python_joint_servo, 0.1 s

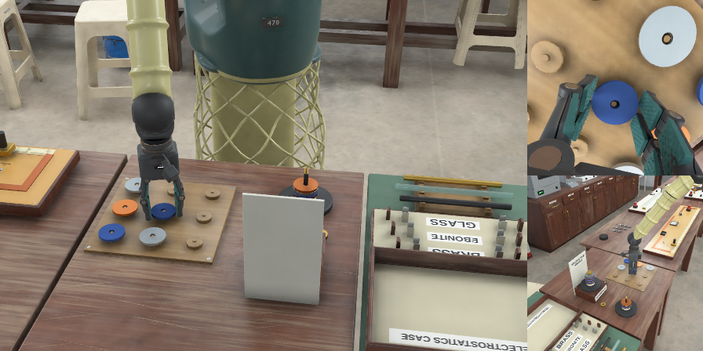R joints 134 12 -5 101 -9 -32 -4, 750 -356 36, 0 0 -100, 0 -100 0, 53. Torso joints 630. Base. Camera 1991 -374 935, -82 16 -56, 19 98 0
arm.servo_j([2.336, 0.202, -0.079, 1.758, -0.157, -0.564, -0.070])
arm.gripper.move(0.053)
torso.move(0.630)
base.move(0.000, 0.000, 0.000)

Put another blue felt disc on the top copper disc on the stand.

arm.servo_j([2.358, 0.200, -0.081, 1.763, -0.156, -0.581, -0.071])
arm.gripper.move(0.043)
